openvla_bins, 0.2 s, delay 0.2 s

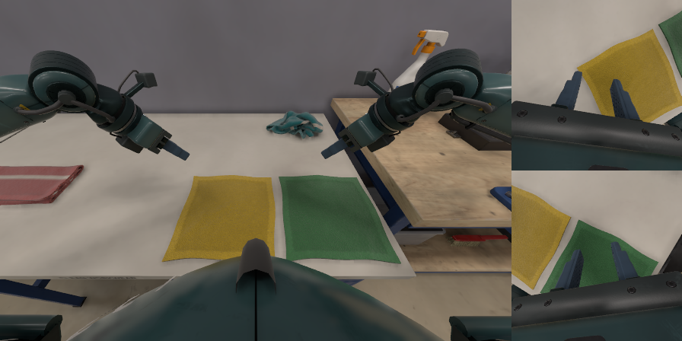R 191 -53 418, -32 33 89, 77 -45 45, 43. L -193 -50 419, 32 34 89, 76 46 -45, 44. Base. Head 0 46. Camera 1249, 0 -70 -72

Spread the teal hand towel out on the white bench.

130 114 149 128 142 143 100 128 128 128 128 128 128 103 128 128 128 128 128
